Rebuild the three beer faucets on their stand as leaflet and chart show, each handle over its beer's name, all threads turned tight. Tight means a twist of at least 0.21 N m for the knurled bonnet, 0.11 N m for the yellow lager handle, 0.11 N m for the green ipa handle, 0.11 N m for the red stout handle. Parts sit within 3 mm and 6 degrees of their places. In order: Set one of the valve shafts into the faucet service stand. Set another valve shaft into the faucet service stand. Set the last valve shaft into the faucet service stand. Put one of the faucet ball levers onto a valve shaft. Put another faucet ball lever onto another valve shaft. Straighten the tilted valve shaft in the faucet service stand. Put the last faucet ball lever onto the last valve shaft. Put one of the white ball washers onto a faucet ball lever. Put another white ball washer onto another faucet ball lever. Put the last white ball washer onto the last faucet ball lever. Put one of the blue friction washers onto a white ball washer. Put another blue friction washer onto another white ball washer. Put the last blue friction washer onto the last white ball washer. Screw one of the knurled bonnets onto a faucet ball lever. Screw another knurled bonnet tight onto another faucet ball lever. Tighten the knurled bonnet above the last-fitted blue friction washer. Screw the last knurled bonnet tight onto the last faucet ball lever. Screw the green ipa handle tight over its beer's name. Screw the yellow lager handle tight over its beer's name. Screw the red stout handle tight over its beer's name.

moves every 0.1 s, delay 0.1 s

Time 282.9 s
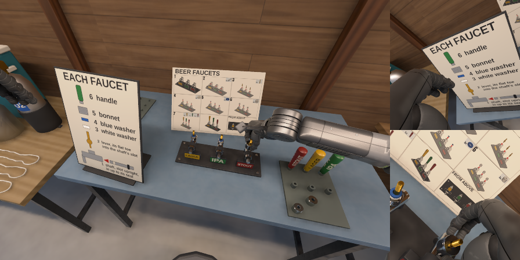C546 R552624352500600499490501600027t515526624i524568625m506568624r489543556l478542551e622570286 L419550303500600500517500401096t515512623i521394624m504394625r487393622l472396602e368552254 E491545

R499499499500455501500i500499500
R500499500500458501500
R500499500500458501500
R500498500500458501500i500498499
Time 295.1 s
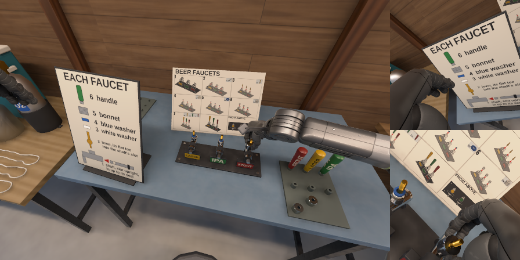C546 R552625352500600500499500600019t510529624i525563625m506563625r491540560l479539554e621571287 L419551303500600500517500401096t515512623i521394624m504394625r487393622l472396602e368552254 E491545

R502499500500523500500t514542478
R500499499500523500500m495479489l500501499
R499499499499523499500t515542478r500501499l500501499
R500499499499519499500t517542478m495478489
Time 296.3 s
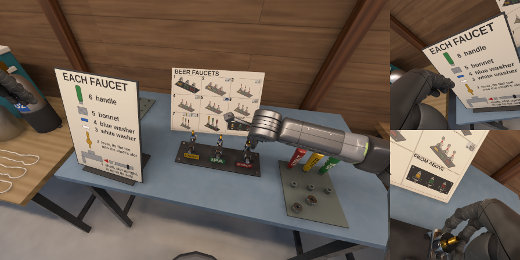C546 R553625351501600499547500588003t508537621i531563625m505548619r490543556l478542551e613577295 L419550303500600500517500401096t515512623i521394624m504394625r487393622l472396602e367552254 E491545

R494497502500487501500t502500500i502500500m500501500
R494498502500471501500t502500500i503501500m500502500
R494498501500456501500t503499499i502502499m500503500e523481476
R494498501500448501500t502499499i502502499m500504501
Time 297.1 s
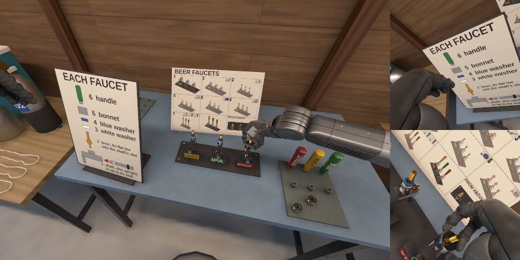C546 R553624352501600499473501596020t512528623i531569625m505556620r490541559l478540553e623568284 L419550303500600500517500401096t515512623i521394624m504394625r487393622l472396602e367552254 E491545

Ri496500500m501502501
Rt501504500i499500500m500499499
Rt502515496i499495499m500496497r499500500l500500499
Rt504529489i499487497m500487495r500500497l500500497
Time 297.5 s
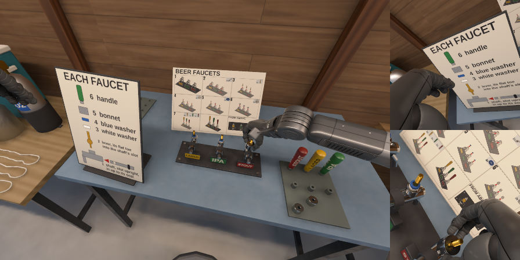C546 R552625352500600499469501595026t514527625i524569625m506567625r490540565l479539559e624568283 L419550303500600500517500401096t515512623i521394624m504394625r487393622l472396602e368552254 E491545

Rt506542479i498480494m499481492r500500497
Rt506542478i498479493m499482492r500500497l501500497
Rt506542477i497478492m499482491r500500497
R498498501500505500500m500484492l501501498
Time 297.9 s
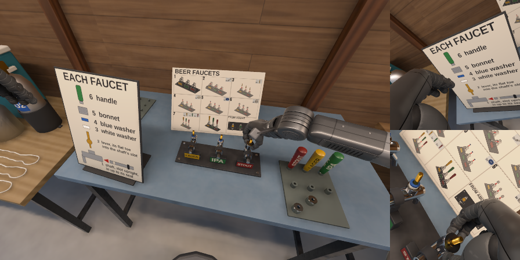C546 R552625352500600499469501595018t515532624i524567625m505563624r490540562l479539556e624568283 L419550303500600500517500401096t515512623i521394624m504394625r487393622l472396602e368552254 E491545

R498498501500514500500r500500497l500500498
R498499501500520500500l500500498
R498499501500523500500
R498499501500523500500r500501498l500501498
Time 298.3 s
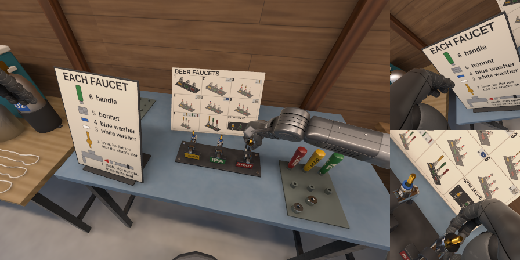C546 R552625351500600499484501599017t513532624i525567625m505562624r490540559l479540554e623570285 L419550303500600500517500401096t515512623i521394624m504394625r487393622l472396602e367552254 E491545

R499499502500523500500
R499499502500523500500
R500498502500523500500t512541478m500483492r499501499l500501499e486507516
R500498502500524500500
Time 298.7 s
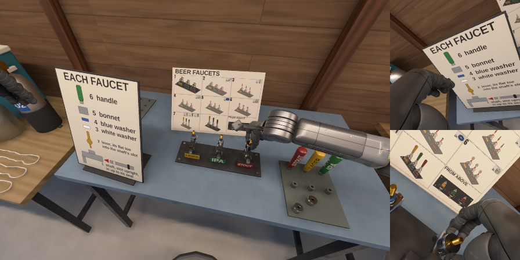C546 R552625351500600499515501599017t510533623i525566625m505563624r490541557l479540552e619573290 L419550303500600500517500401096t515512623i521394624m504394625r487393622l472396602e368552254 E491545

R500498502500524500500
R500498502500518500500t514541477i495479492r500502499
R500498502500510500500
hold
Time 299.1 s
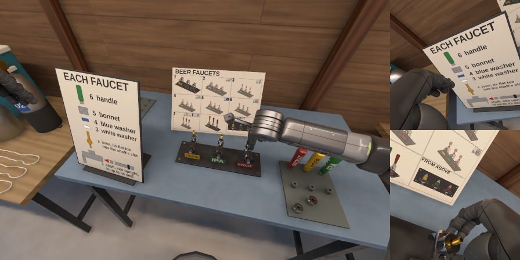C546 R552625351500600499543501590017t509533623i525565625m506563624r490542556l478541551e614576295 L419550303500600500517500401096t515512623i521394624m504394625r487393622l472396602e368552254 E491545

hold
R501498502500500500500t516541478i497480492
R501498502500496500500t508521493i499490497m499492497
R500498502500490500500t499500500i500500501m500500501
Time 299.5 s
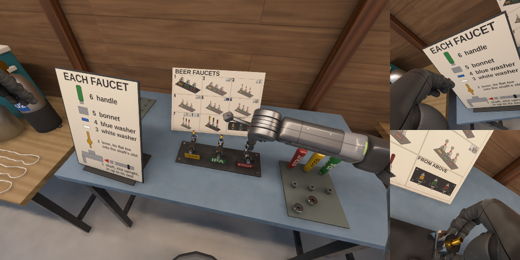C546 R552625351500600499545501589017t510532623i523566625m506563624r490543556l478541551e613577296 L419550303500600500517500401096t515512623i521394624m504394625r487393622l472396602e368552254 E491545

R500499502500475500500t499499500i500501500m500501500
R500499502500459500500t500500499i499502500m501502500e525481475
R501499500500450501500t500500499i500502499m500503499
R501498500500451501500t500500499i500503500m500503500
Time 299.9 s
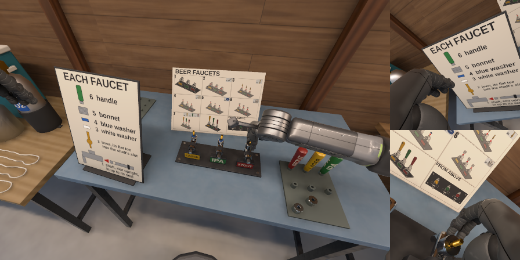C546 R552625352501600499516501599023t509528624i523567625m506565624r490543556l478541551e619573290 L419551303500600500517500401096t515512623i521394624m504394625r487393622l472396602e368552254 E491545

R501498500501467501500t503495500i500504500m500505500r500499502l501498502
Rt504495501m500503501r500498506l501498505
Rt504497501i500501501m500501501r500499504l500498505
Rt503503501i500499501m500499501r500499508l500499506
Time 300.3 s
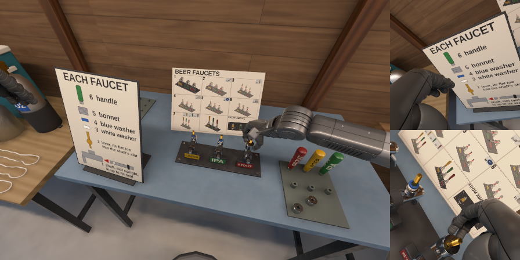C546 R552625352500600500470500595031t512524624i523571625m506569624r490541558l479540553e624568283 L419551303500600500517500401096t515512623i521394624m504394625r487393622l472396602e367552254 E491545

Rt502506500i500496500m500496500l500500504
Rt501506500i500494500m500495500
Rt501501500i500494500m500495500r500500501
Ri500495500m500495500
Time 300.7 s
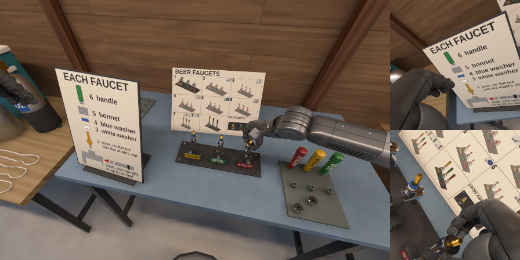C546 R552625352500600500470500595024t514527625i523568625m506566625r490540566l478539559e624568283 L419551303500600500517500401096t515512623i521394624m504394625r487393622l472396602e368552254 E491545

Rt501508498i500495499m500497499
Rt503526491i499488496m499490495r500500497l501500498
Rt505541481i497480492m499484491
R499499499500501500500t506544477i497478491m499482491r500500497l501501497
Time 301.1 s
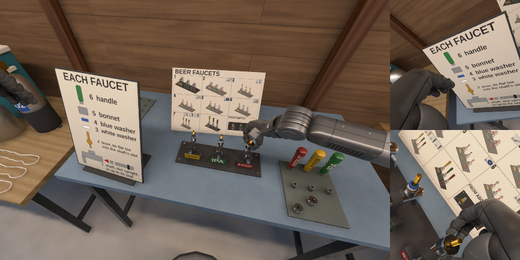C546 R552625352500600500470500595020t515529624i524565626m506562625r490540565l479539559e624568283 L419551303500600500517500401096t515512623i521394624m504394625r487393622l472396602e368552253 E491545

R499499499500508500500i496476491r500500497
R499499500500516500500m500482491r500500497l501500498
R499499500500522500500i496476490r500500497l500500498
R499499500500523500500r500500497l500500498
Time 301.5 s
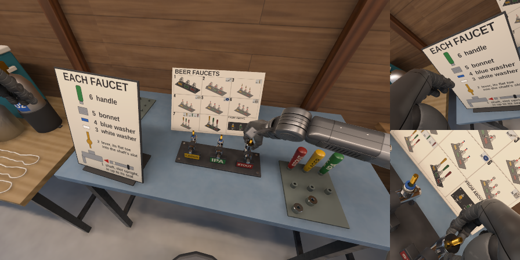C546 R552625352500600500480500598018t513531624i523566626m506562624r490540561l479540556e623569284 L419551303500600500517500401096t515512623i521394624m504394625r487393622l472396602e367552254 E491545

R498499500499523500500
R499499500499523500500t511542478r500501497l500501498
R499499500499523500500
R500499500500523500500t515542478i495478491m497480490l500501498e486506516
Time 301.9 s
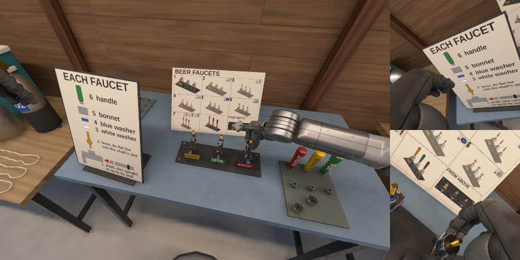C546 R552625352500600500511500599017t508531623i525564625m508562624r490541558l479540553e619573289 L419551303500600500517500401096t515512623i521394624m504394625r487393622l472396602e368552254 E491545

R500499500500523500500t516542478r499501499
R499499499500522500500
R499499499499515500500t519542477r500501499l500501499
Rm494479489r500501499
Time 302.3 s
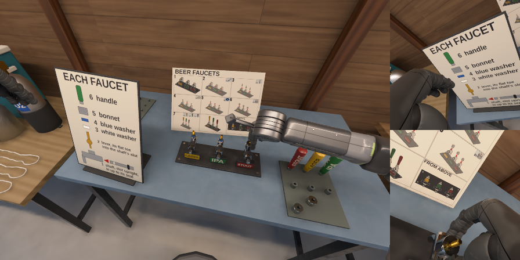C546 R552625352500600500541500591015t506532623i523562625m511562624r490542557l478541551e614576294 L419551303500600500517500401096t515512623i521394624m504394625r487393622l472396602e368552254 E491545

R498498500t521541477
hold
Rt522541477
Rt513522492i498489496m496488495
Rt499500500i500499500m501500500
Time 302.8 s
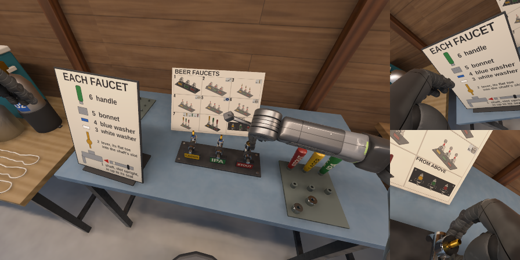C546 R552625352500600500546500589014t506533623i523563625m511562624r490543556l478542551e613576295 L419551303500600500517500401096t515512623i521394624m504394625r487393622l472396602e367552254 E491545

Rt500499500i500501500m501501500
Rt501499500i500501500m501502500
Rt502499500i499502500m501502500
Rt502499500i499503500m501502500
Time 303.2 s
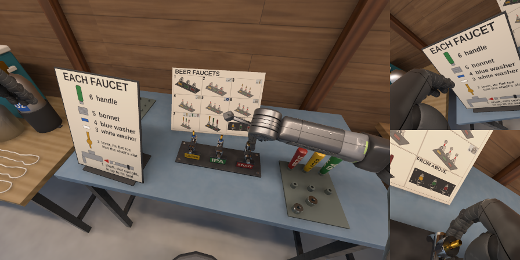C546 R552625352500600499546501589019t504530623i524565625m511564625r490543556l478542551e613576295 L419551303500600500517500401096t515512623i521394624m504394625r487393622l472396602e368552253 E491545

Rt506491501i500509500m500508500r500500503l500498503
Rt510489501i500507500m499507500r500499504
Rt510492501i500504500m497505500r500498507l501498506
Rt505498500l501500504
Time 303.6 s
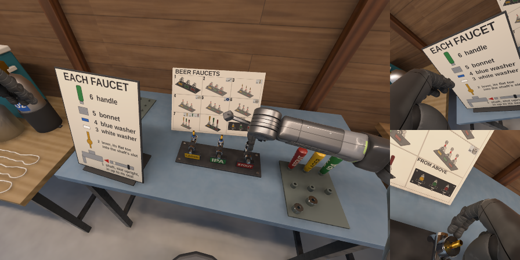C546 R552625352500600499546501589036t512520624i524572625m510571625r490542559l478540553e613576296 L419551303500600500517500401096t515512623i521394624m504394625r487393622l472396602e368552254 E491545

Rt501501500m497501500r500500503l501500502
Rt500502500r500500502l500500502
Rr500500502
Rr500500502l500500502
Rr500500502
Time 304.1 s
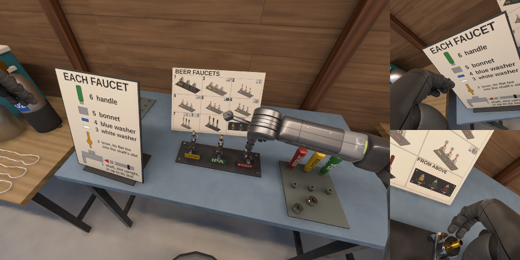C546 R552625352500600499546501589036t515521624i524572625m507573625r490541565l478540558e613576296 L419551303500600500517500401096t515512623i521394624m504394625r487393622l472396602e368552253 E491545

hold
Rl501499501
R501500499
R502500498
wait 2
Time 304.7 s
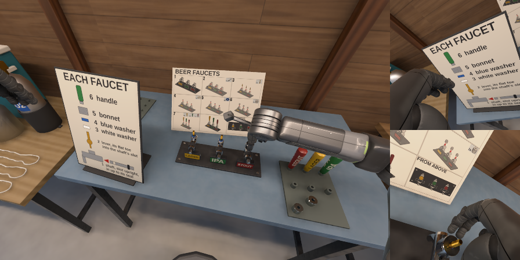C546 R553625351500600499546501589036t515521624i524572625m507573625r490541566l479539560e613576295 L419551303500600500517500401096t515512623i521394624m504394625r487393622l472396602e368552253 E491545

hold
R500489500
R500479500
R500470499500498500500
R502467498500495500500t500499500i500501500m500501500
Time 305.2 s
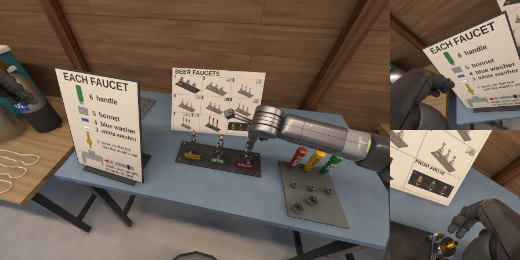C546 R553621352499600499546501589036t515521624i524572625m507573625r490541566l479539560e613575295 L419551303500600500517500401096t515512623i521394624m504394625r487393622l472396602e368552253 E491545

R507466495499490500500
R512468492499485500500
R516475489498481501500
R518483487498480501500
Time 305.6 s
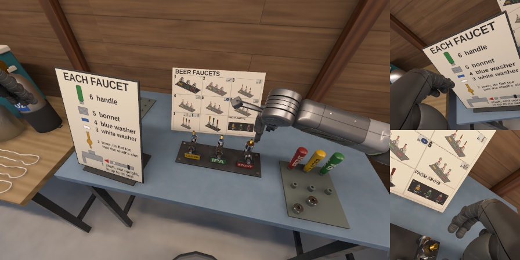C546 R555609350500600498534501594038t515520624i524573625m507574625r490541566l479539560e618569292 L419551303500600500517500401096t515512623i521394624m504394625r487393622l472396602e368552253 E491545

R519491485498480502500
R518496485498480502500
R518499484498480502500
R518500484498480501500
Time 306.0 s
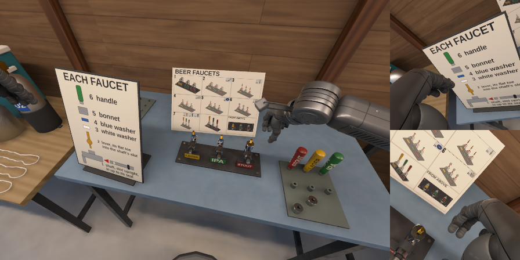C546 R562604345499600496507504600038t515520624i524573625m507574625r490541566l479539560e627563279 L419551303500600500517500401096t515512623i521394624m504394625r487393622l472396602e368552254 E491545

R519502483499480501500
R519504483499480502500
R520506481499480502500
R521507481500480502500
